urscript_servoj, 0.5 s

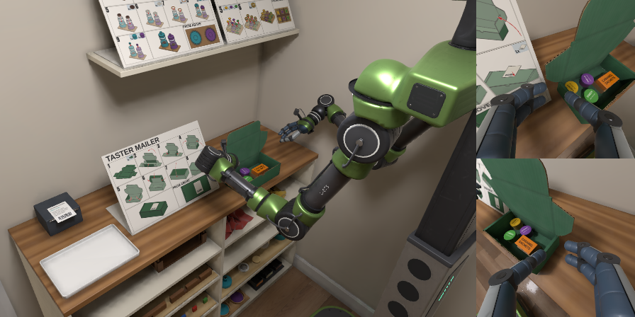R joints 12 21 84 64 -110 35, 655 -152 1017, 54 55 -64, 71 -71 0, 28, tips 0 -23 146, 12 22 147, -12 22 147. L joints 15 15 92 62 -102 42, 643 195 1009, 65 -40 -65, -52 -85 0, 28, tips 0 23 145, 12 -22 147, -12 -22 147. Torso joints 702. Base. Camera -274 940 1845, 62 -55 -56, -63 -77 6
servoj([0.2018, 0.3737, 1.4611, 1.1128, -1.9122, 0.6109]) # right
rq_move(199) # right
set_thumb([0.000, -0.023, 0.146]) # right
set_index([0.012, 0.022, 0.147]) # right
set_middle([-0.012, 0.022, 0.147]) # right
servoj([0.2664, 0.2535, 1.6140, 1.0900, -1.7810, 0.7244]) # left
rq_move(199) # left
set_thumb([0.000, 0.023, 0.145]) # left
set_index([0.012, -0.022, 0.147]) # left
set_middle([-0.012, -0.022, 0.147]) # left
set_torso([0.702])
set_base([0.000, 0.000, 0.0000])

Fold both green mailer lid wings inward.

servoj([0.1302, 0.5681, 1.1285, 1.0741, -1.7751, 0.5149]) # right
rq_move(198) # right
servoj([0.2148, 0.3746, 1.4380, 1.0698, -1.7078, 0.6918]) # left
set_base([0.000, 0.000, -0.0003])
